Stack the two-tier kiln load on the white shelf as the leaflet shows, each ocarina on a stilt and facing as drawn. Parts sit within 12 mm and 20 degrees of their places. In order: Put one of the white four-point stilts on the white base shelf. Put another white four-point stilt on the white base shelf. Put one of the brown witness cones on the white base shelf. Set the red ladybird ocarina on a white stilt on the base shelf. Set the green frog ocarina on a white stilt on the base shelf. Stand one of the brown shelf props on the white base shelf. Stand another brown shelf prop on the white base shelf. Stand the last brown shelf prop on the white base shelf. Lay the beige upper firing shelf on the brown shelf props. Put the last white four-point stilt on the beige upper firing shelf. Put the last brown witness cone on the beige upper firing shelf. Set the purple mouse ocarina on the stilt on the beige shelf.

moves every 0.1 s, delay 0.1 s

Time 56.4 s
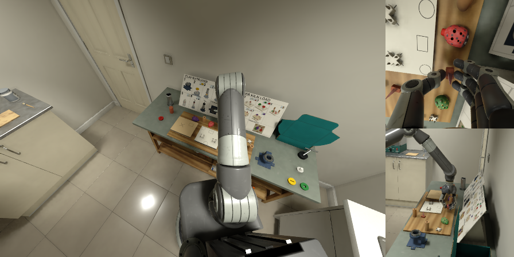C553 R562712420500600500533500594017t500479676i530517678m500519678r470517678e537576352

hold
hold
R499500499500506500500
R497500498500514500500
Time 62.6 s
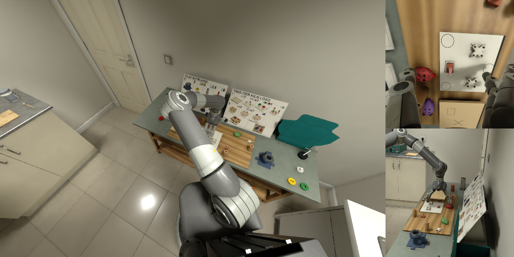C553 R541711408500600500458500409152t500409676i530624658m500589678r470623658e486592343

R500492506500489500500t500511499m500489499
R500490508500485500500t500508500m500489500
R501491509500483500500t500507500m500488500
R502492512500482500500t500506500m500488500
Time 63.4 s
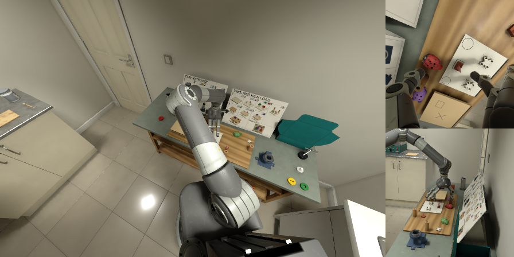C553 R542705416500600500502500400106t500429676i530625657m500559678r470624657e493587346

R502500515500482500500t500509500m500495500
R501500515500483500500t500510500m500497500
R501500514500482500500t500510500
R502500514500482500500t500499500m500499500
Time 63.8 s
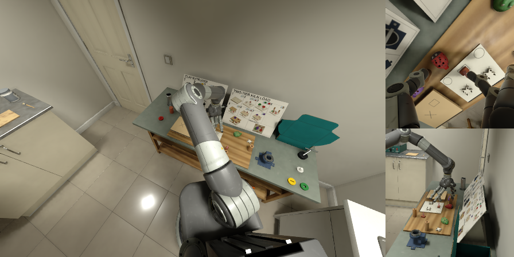C553 R543705423501600499530499405089t500439676i530625657m500551678r470624657e498588349

R502500513500484500500t500498500i500497502m500496500r500498502
R501500512500486500500t500501500i500500499m500499500r500501500
R500500509501490501500t500505500i500501499
R500500505501494501500
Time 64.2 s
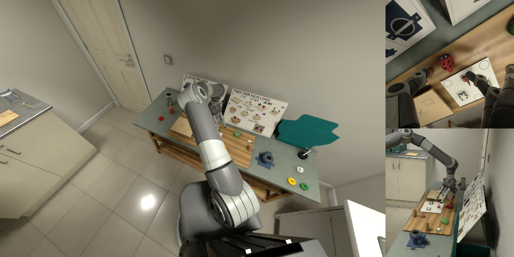C553 R543705429501600498553498415084t500441676i530622659m500549678r470624658e503590352

R501499502500497500500t500505500
Rt500501500i500499501m500498500r500501499
Rt500501500i500496504m500497500r500499500
R500500500t500502500i500500501m500501500r500502498
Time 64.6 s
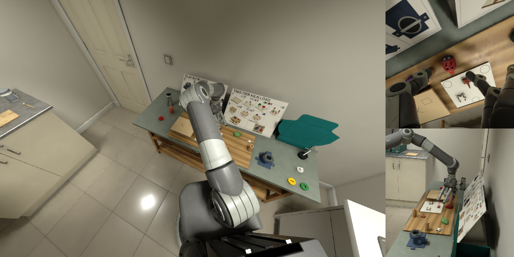C553 R544705430501600499558498419079t500446676i530625657m500549678r470623659e505590352

Rr500504496
Rr500503497
Ri500501499r500505496
hold
R500499500t500504500m500496500r500504496
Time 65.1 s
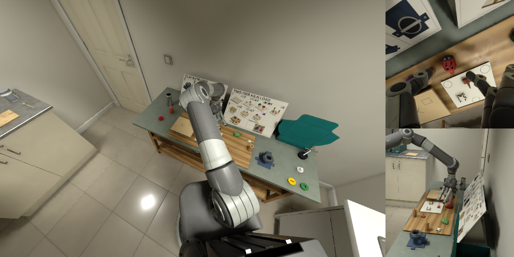C553 R543705430501600499558498419078t500448676i530623658m500549678r470620661e505590352

R500496500500497500500t500505500m500495500
R500493500500493500500m500495500r500502498
R500489500500489500500t500505500m500496500
R500488500500487500500t500502500m500497500
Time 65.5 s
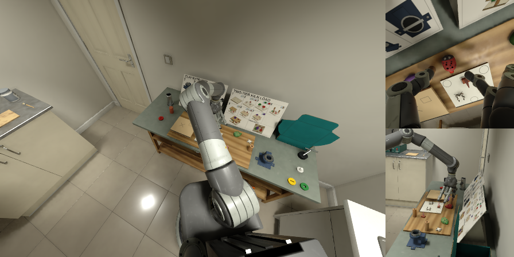C553 R543704430501600499562498422071t500451676i530623659m500545678r470620661e505589352

R500495500500485500500t500506499i500499501m500491499r500501499
R500504500500483500500t500502500i500502498m500498500r500503497
R500511500500483500500m500501500r500505496
R500515500500483500500r500505496
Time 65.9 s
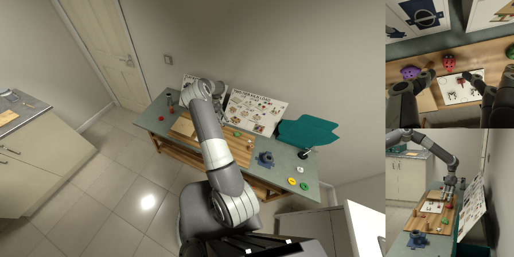C553 R544702430501600499579498439060t500455676i530623659m500539678r470620661e507586351

R500517500500483500500r500504496
R500517500500484500500i500503497r500501499
R500516500500485500500r500502498
R500515500500486500500
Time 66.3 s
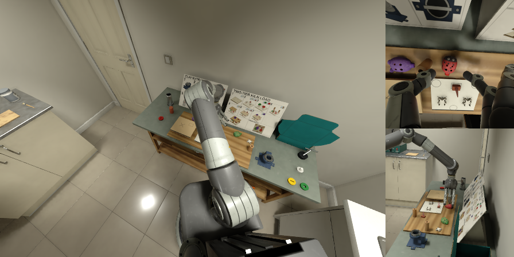C553 R543709430501600499592498461064t500455676i530623659m500542678r470622659e510588353

R500515499500490500500r500503497
R500515499501495500500
R500516500501498500500
R500516500
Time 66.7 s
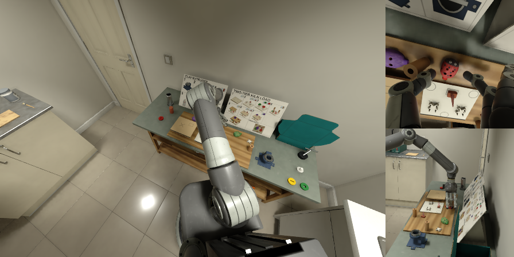C553 R543716430502600500597498476064t500455676i530622659m500542678r470623659e512591355

R500513500
R500508500
R500503500
hold
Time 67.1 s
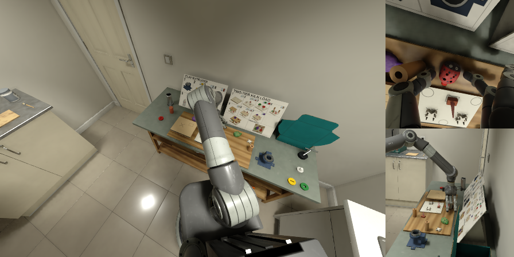C553 R543721430501600500597498477064t500455676i530622659m500542678r470622659e512594356

hold
Rt500504500i500502498m500496500r500502498
Rt500505500m500495500
Rt500505500
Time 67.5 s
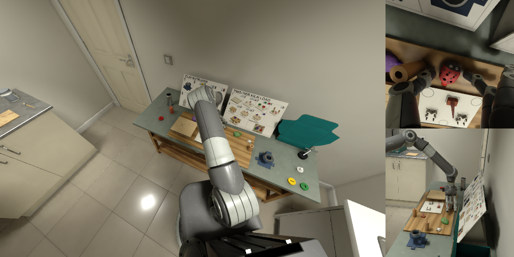C553 R543721430501600500597499477062t500456676i530622660m500541678r470622660e512594356

Rt500505500i500503497m500495500r500503497
Rt500505500m500495500
Rt500505500m500495500
Rt500506500m500495500
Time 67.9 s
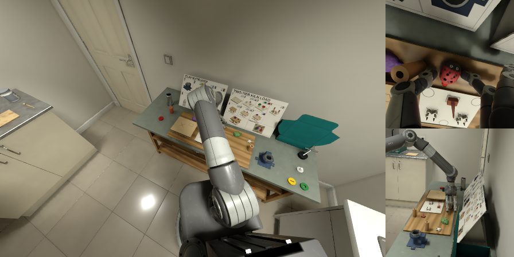C553 R543721430501600500597499477052t500459676i530621660m500535678r470621661e512594356

Rt500506500m500495500
Rt500506500m500495500
Rt500501500m500499500
Rt500504499i500503497m500494499r500503497
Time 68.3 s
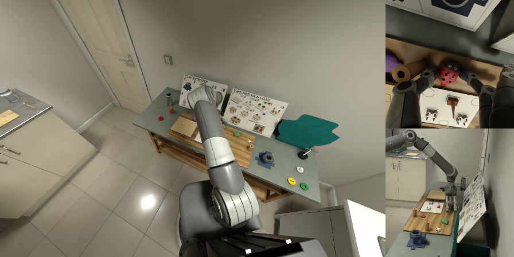C553 R543721430501600500597499477046t500463676i530621660m500532678r470621661e512594356

Rt500508498i500499501m500489497r500499500
R501500500t500511497i500495504m500485495r500495504
R501492500i500493506m500486496r500494505
R500483500t500511497i500492506m500486496r500495504
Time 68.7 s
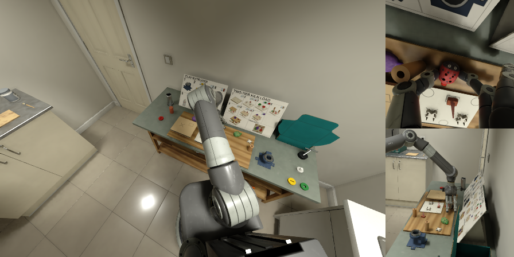C553 R544721430501600500597499477041t500464676i530617663m500529677r470614666e512594356

R500477500t500510498i500493505r500496503e495489495
R500478499t500510498i500495503m500488497
R500487500r500497502
R500496500
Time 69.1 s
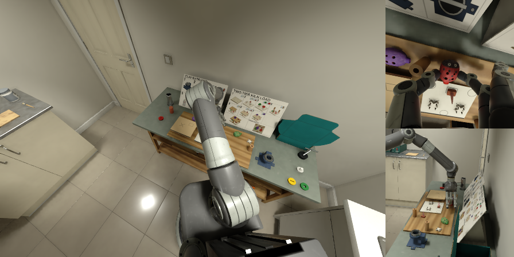C553 R544712430502600500597499477038t500466675i530606672m500527677r470610669e511589354

hold
hold
R509505493i500505497m500487496r500499501
R518510487
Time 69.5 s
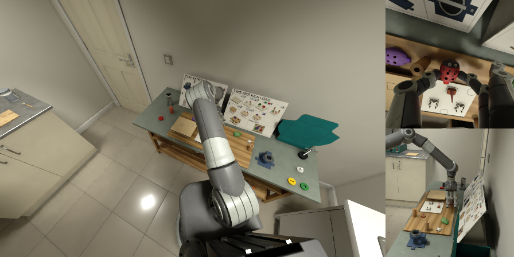C553 R544712430502600500597498477038t500467675i530603674m500528677r470608670e511589354

R521513485
R519513486
R512513491
R504511496t500506499m500490498
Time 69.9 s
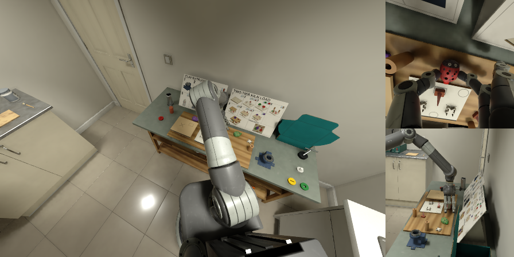C553 R552718424501600500597499477038t500467675i530607671m500528677r470606672e514588355

R501506499t500502499m500497499
Rt500499500m500501500r500501500
Rt500498500m500502500
R500501500t500497500m500504500
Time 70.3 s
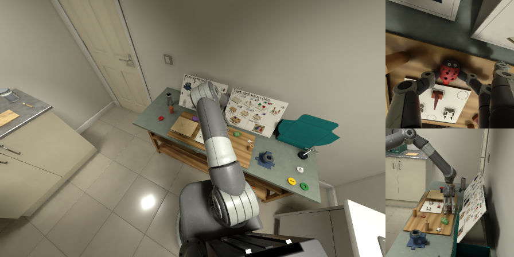C553 R553720423502600500597498477040t500465676i530607671m500529677r470606672e515589355

Rt500496500m500504500r500501500
Rt500488500i500508494m500514500r500509494
Ri500507495m500514500r500513490
Ri500513490r500510492
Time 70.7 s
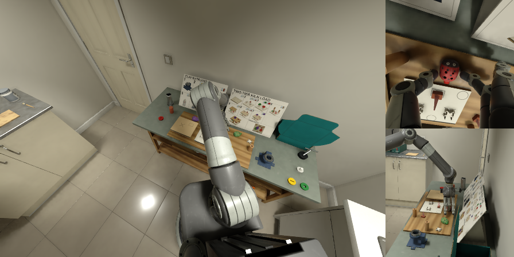C553 R553720423502600500597498477056t500458676i530610669m500537677r470610669e515589355

Rr500510492
Ri500506495m500502501r500508494
Ri500505495r500506495
R500499500i500505496
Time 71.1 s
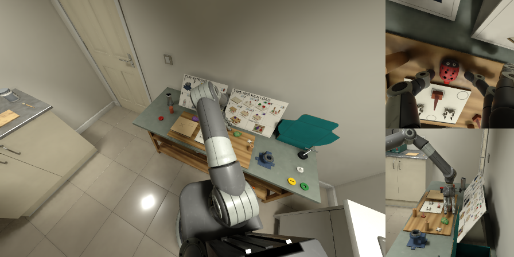C553 R553720423502600500597498477069t500453676i530619662m500545678r470623658e515589355

R500490500i500508493
R500481500i500506494r500502498
R500480500i500504496
R500484499
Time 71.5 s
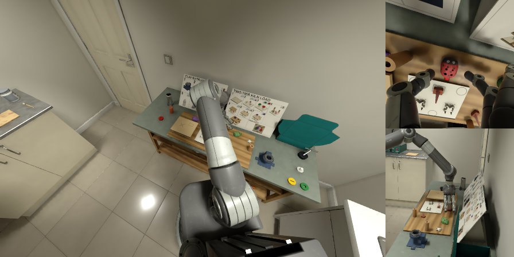C553 R553715423502600500597498477069t500453676i530623658m500545678r470623659e515586354

R500491500i500501499r500503497
R500497500
hold
hold
hold
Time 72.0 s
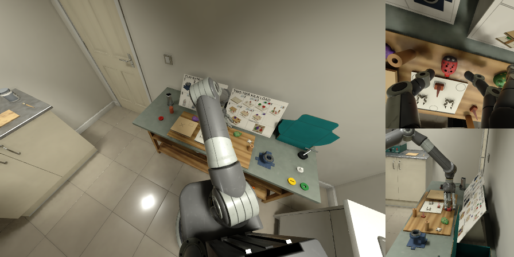C553 R553711423502600500597498477069t500453676i530624657m500545678r470622659e515584353

R500503501500503500500t500501500m500498499r500502498
R500506502500507500500t500505500i500498502m500493499r500501499
R500509502500509500500t500501500i500500501m500498500r500503498
R500511502500509500500t500505500i500498502m500493500r500502498
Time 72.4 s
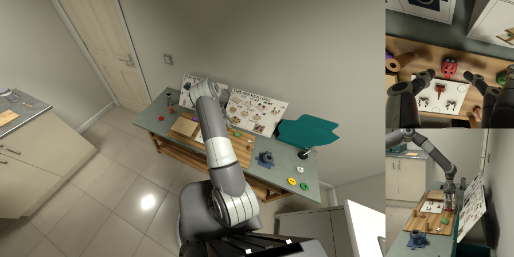C553 R553713424502600500595498470064t500454676i530624657m500542677r470621660e514585353

R500515501500506500500t500500501i500501499m500500501r500503497
R500519501t500504500i500499500m500495500r500500499
R500516501t500501500i500504496m500502500r500501499
R500510500t500501500
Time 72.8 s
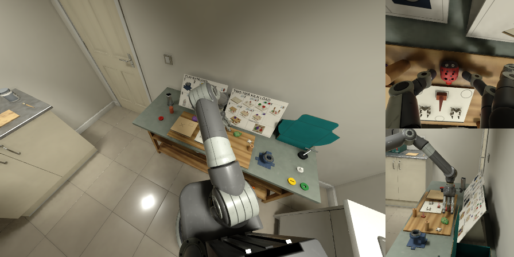C553 R553720424502600499593498463059t500457676i530620661m500539678r470623658e514591355

Rt500499500i500503497
Ri500503497
hold
Rt500504500i500505495m500496500
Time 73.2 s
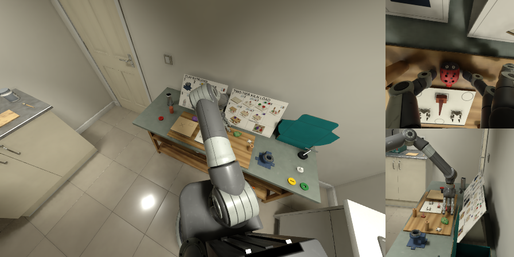C553 R553721425501600500593499463060t500457676i530620662m500541678r470624657e514592356

Rt500505500m500495500
Rm500495500
R501502499t500505500m500495500
Rt500505500m500495500
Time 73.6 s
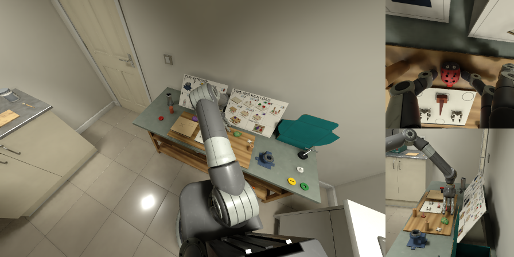C553 R553721425501600500593499463054t500459676i530619662m500537678r470624657e515592356

Rt500505500m500495500
Rt500505500m500495500
Rt500505500m500495500
Rt500505500m500495500
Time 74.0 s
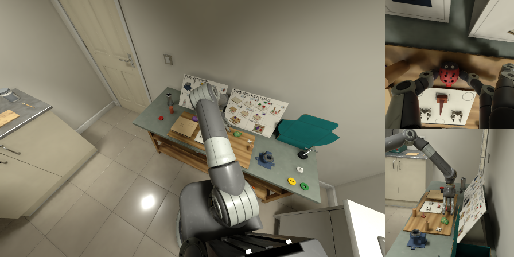C553 R552721425501600500593499463046t500462676i530619662m500531678r470624657e515592356

Rt500505500m500495500
Rt500502499m500497499
Rt500506499i500503497m500492498r500496503
Rt500509498i500499501m500487496r500493506
Rt500511498i500495504m500486496r500492506
R502501499t500512498i500494505r500492506
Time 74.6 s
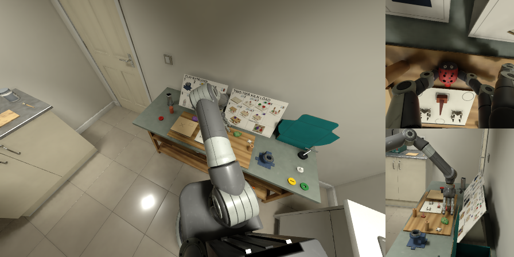C553 R553721425501600500593499463041t500463676i530618663m500527678r470621660e515592356

R502493499i500493505r500492506
R502484499m500487496r500492505
R500477500i500497502m500486496r500492505
R499478500i500496502r500492505
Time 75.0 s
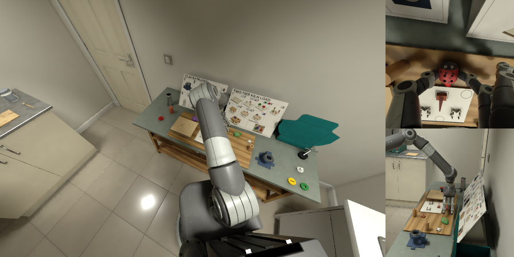C553 R553718424501600500593499463040t500464676i530610669m500528678r470611667e514590355

R500486500i500496503r500492505
Ri500496502r500492504
Ri500496502r500491504
Ri500501499r500493504
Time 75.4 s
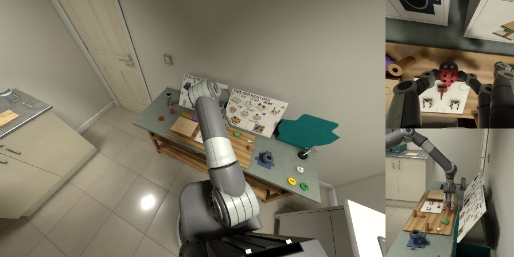C553 R553712424502600500593498463040t500464676i530607671m500528678r470602673e513586353

R500499500
R500497499500494501500
R499493497500486501500
R499490494500478500500
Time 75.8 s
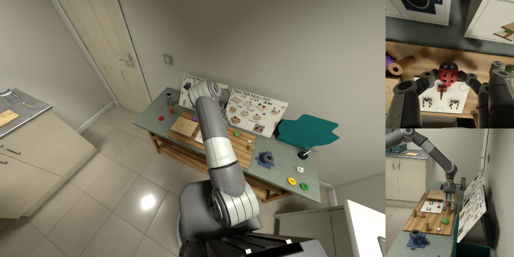C553 R553711424501600499594499467040t500464676i530603673m500528678r470595676e514585353

R498488491500471500500
R498488489499467500500
R498490487499466500500
R497493485499466501500
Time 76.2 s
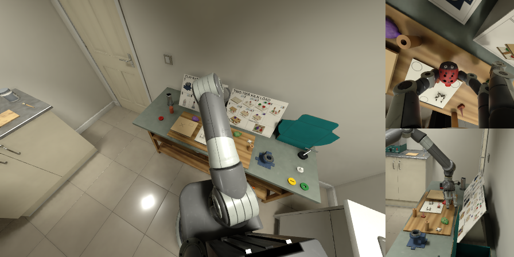C553 R552707421501600500600499509040t500464676i530603673m500528678r470595677e518577350

R497495483499465501500
R496497483500465500500
R496498483500466500500
R496499483499466501500
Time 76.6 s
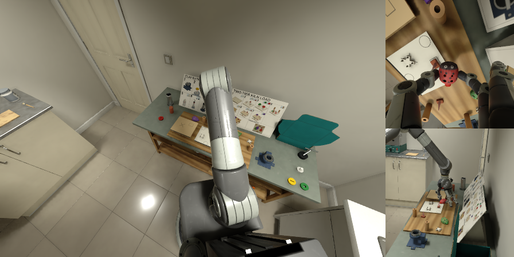C553 R551704413501600500581499559040t500464676i530603673m500528678r470595677e523568346

R497500483499465501500
R497500483500465501500
R496500482500466500500
R496499482500466500500
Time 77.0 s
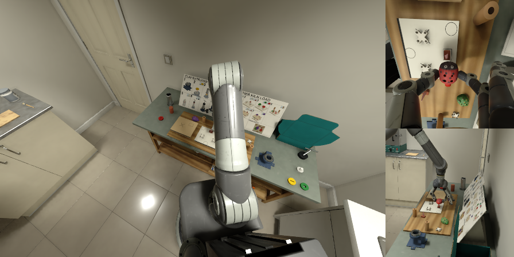C553 R549704406500600500538500593040t500464676i530603673m500528678r470595677e530562342

R497500483499465500500
R497501483499465500500
R496501483500466501500
R497503483500466501500
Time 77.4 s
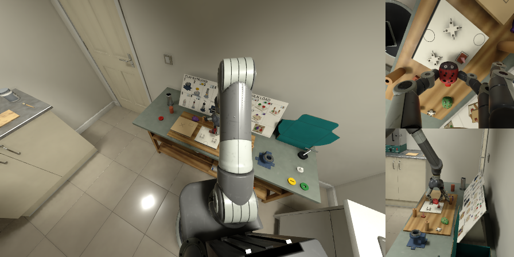C553 R547704398500600500484500599040t500464676i530603673m500528678r470595677e536557338

R497505484500465500500
R497507484500465500500
R497508485500467500500
R498509487500470501500
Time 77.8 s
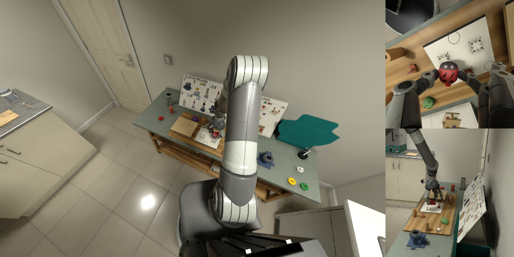C553 R546707391499600500435499576040t500464676i530603673m500528678r470595677e542555336

R498510490500474501500
R499513494500483500500
R499514497500492500500
R499512499
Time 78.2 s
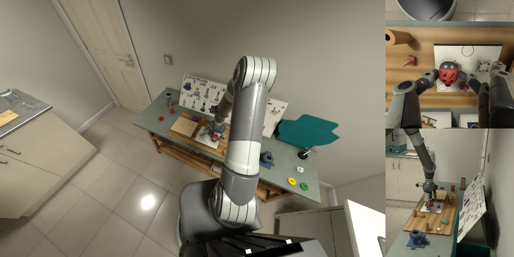C553 R545711386499600500411499545040t500464676i530603673m500528678r470595677e547556337

R500509499501500500500t500508498i500504498m500489497
Rt500503499i500501499m500496499
R500501500500500500500t500499500i500499500m500501500
R500502500t500498500i500499501m500502500
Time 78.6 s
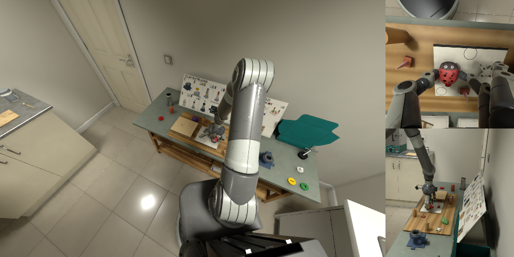C553 R545715386499600501410498543041t500464676i530605672m500528678r470595677e547558339

Rt500496500i500496502m500503500
Rt500495500m500504500
Rt500490500i500511493m500512500r500515492
Rt500494500i500516489m500510500r500517491
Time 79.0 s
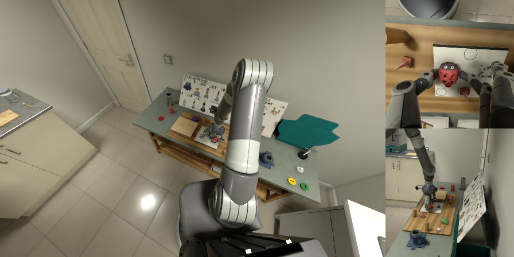C553 R545715386499600501409499542047t500461676i530601674m500532678r470595677e547559339

Rt500498500i500515490r500517490
Ri500511491r500513490
Ri500509492r500510492
Rr500510491
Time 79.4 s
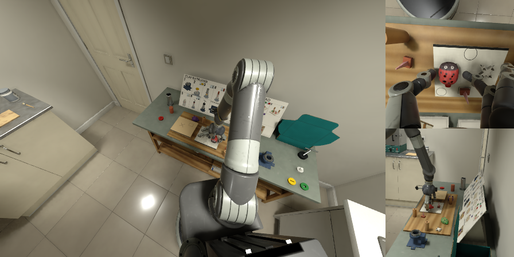C553 R545715386499600501410499543062t500456676i530619662m500541678r470614666e547559339

Ri500503497r500507494
hold
Ri500503497
R500498500r500501499
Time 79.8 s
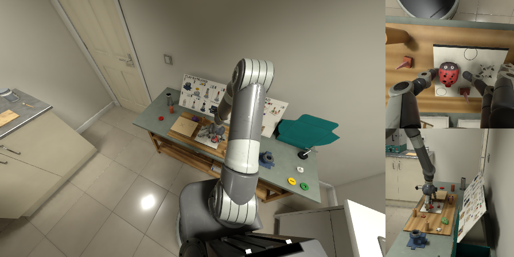C553 R545715386499600501410499543062t500456676i530617664m500541678r470623658e547559339

R501490500
R503481501i500506495e497488489
R511474504500503500500e501485486
R522473507500505500500t500496500m500504500
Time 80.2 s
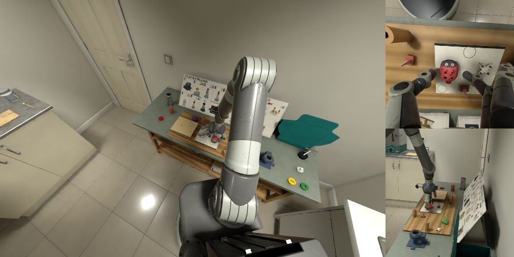C553 R546711386499600501410498543062t500456676i530616665m500541678r470624657e547556336

R536482512500506500500t500490500i500505496m500510500
R546492515499506500500i500505496
R549498517499506500500i500505496
R549500517500507500500i500504496
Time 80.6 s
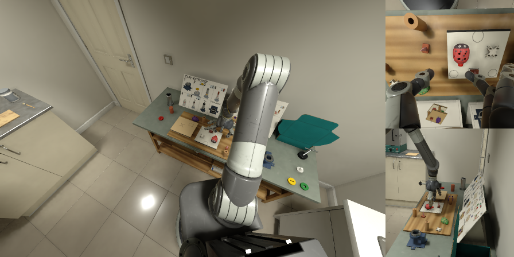C553 R560703391499600501414499550076t500450676i530620661m500549678r470624657e554554333

R550501516500507500500
R549502516500507500500
R543508515501506500500
R535513512501505499500
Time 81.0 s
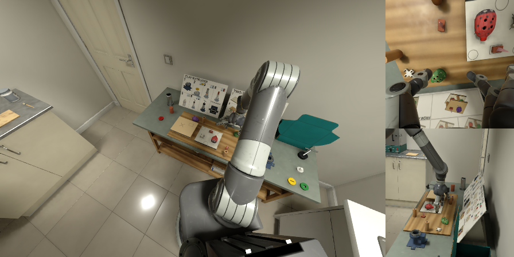C553 R582703399499600500419499559081t500447676i530624657m500551678r470624657e565560336

R525513508500504499500
R515511505
R506506502501501500500
hold
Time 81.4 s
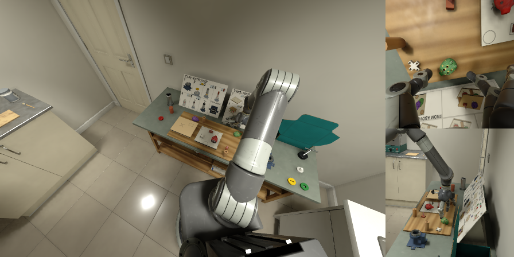C553 R594709403499600500423499564081t500447676i530624657m500551678r470624657e571567339

R500499500
hold
hold
R500510499500501500500t500505500m500495500
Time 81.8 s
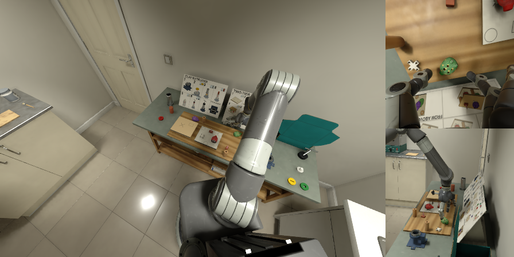C553 R594709403499600501423498564081t500447676i530624657m500551678r470624657e571568339

R500520499
R501525500500501500500t500505500m500495500
R501524500t500501500m500498500
R500518499t500505500i500498502m500493499r500498502
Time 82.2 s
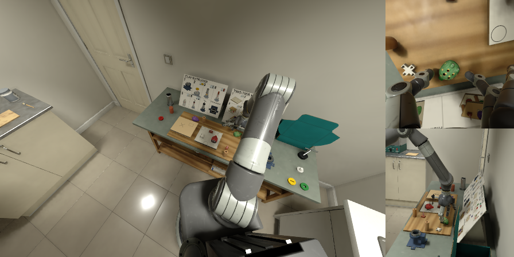C553 R595718403499600501424498565072t500451676i530624657m500546678r470624657e572572342

R500511500t500502500i500500501m500497500r500500501
R499505500t500506499i500497503m500492499r500498503
Rt500501500i500501499m500502500r500501499
hold
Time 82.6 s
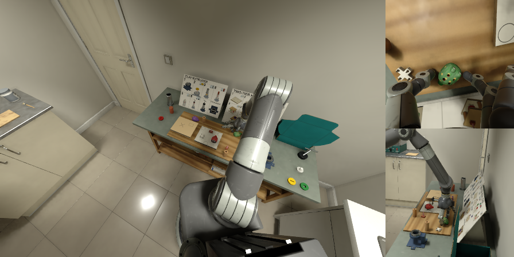C553 R595722403499600501425499566064t500453676i530623659m500541678r470624658e573576344

R499502501t500504500m500496500r500502498
Rt500505500m500495500
hold
Rm500496500
